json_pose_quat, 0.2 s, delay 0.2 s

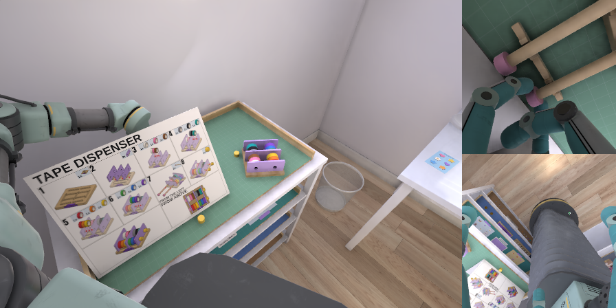R 333 -331 485, 0 0 -100, -99 11 0, 142, tips 0 -82 147, 71 41 147, -71 41 147. L 458 464 36, 0 0 -100, 50 87 0, 26, tips 0 -29 102, 17 -6 148, -16 -6 148. Base. Head 22 46. Camera 100 31 634, 65 26 -72, 37 -93 0
{"right": {"position": [0.333, -0.331, 0.485], "rotation": [0.001, 0.669, -0.743, -0.002], "gripper": 0.142, "thumb": [0.000, -0.082, 0.147], "index": [0.071, 0.041, 0.147], "middle": [-0.071, 0.041, 0.147]}, "left": {"position": [0.458, 0.464, 0.036], "rotation": [0.000, -0.257, -0.966, 0.001], "gripper": 0.026, "thumb": [0.000, -0.029, 0.102], "index": [0.017, -0.006, 0.148], "middle": [-0.016, -0.006, 0.148]}, "base": [0.000, 0.000, 0.000], "head": [0.379, 0.795]}

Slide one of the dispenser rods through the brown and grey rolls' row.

{"left": {"position": [0.458, 0.464, 0.049], "gripper": 0.011, "index": [-0.005, -0.005, 0.138], "middle": [0.004, -0.004, 0.138]}}
